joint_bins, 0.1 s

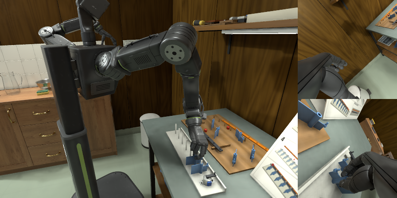R joints -34 116 -21 118 70 -68 144, 244 -520 851, -24 7 -97, -26 -97 0, 6, tips 13 31 105, 20 49 105, 5 50 106, -8 34 52, -18 34 47. L joints 55 129 -25 125 137 -69 -12, 291 359 1231, 0 0 -100, -90 43 0, 81, tips 13 10 103, 18 -89 104, 3 -90 105, -11 -90 102, -24 -88 86. Torso joints 729. Camera -208 -868 1310, 52 77 -36, 82 -58 -4

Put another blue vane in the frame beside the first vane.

128 128 128 128 128 128 128 27 128 127 128 128 128 128 128 129 128 128 128 128 128 128 128 128 128 128 128 128 128 128 255 128 128 128 128 128 128 128 128 128 128 128 128 128 128 128 128
